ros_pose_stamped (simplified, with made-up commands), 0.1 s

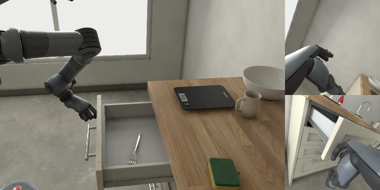R 414 -241 744, 25 -25 -94, -3 -97 25, 13, tips 17 25 108, 26 66 109, 6 44 75, -13 40 66. L 582 69 1213, 18 -92 -36, -98 -13 -17, 96, tips 17 13 122, 29 -106 124, 6 -107 125, -18 -107 121. Camera -255 -1038 1487, 69 51 -52, 61 -79 2
right_pose: {position: {x: 0.4143, y: -0.2415, z: 0.7438}, orientation: {x: 0.984, y: -0.001, z: 0.125, w: 0.126}}
right_gripper: {position: 0.0131}
right_thumb: {thumb_x: 0.0171, thumb_y: 0.0254, thumb_z: 0.1081}
right_index: {index_x: 0.0257, index_y: 0.0663, index_z: 0.1091}
right_middle: {middle_x: 0.0056, middle_y: 0.0437, middle_z: 0.0752}
right_ring: {ring_x: -0.0131, ring_y: 0.0403, ring_z: 0.0665}
left_pose: {position: {x: 0.5816, y: 0.0687, z: 1.2126}, orientation: {x: 0.586, y: -0.578, z: 0.469, w: 0.319}}
left_gripper: {position: 0.0960}
left_thumb: {thumb_x: 0.0168, thumb_y: 0.0126, thumb_z: 0.1220}
left_index: {index_x: 0.0291, index_y: -0.1059, index_z: 0.1235}
left_middle: {middle_x: 0.0056, middle_y: -0.1069, middle_z: 0.1246}
left_ring: {ring_x: -0.0180, ring_y: -0.1070, ring_z: 0.1210}

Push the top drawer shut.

right_pose: {position: {x: 0.4459, y: -0.2723, z: 0.7437}, orientation: {x: 0.982, y: 0.001, z: 0.134, w: 0.130}}
right_gripper: {position: 0.0138}
right_thumb: {thumb_x: 0.0174, thumb_y: 0.0245, thumb_z: 0.1080}
right_index: {index_x: 0.0259, index_y: 0.0682, index_z: 0.1093}
right_middle: {middle_x: 0.0056, middle_y: 0.0438, middle_z: 0.0751}
right_ring: {ring_x: -0.0132, ring_y: 0.0407, ring_z: 0.0663}
left_pose: {position: {x: 0.5827, y: 0.0680, z: 1.2120}, orientation: {x: 0.586, y: -0.578, z: 0.469, w: 0.319}}
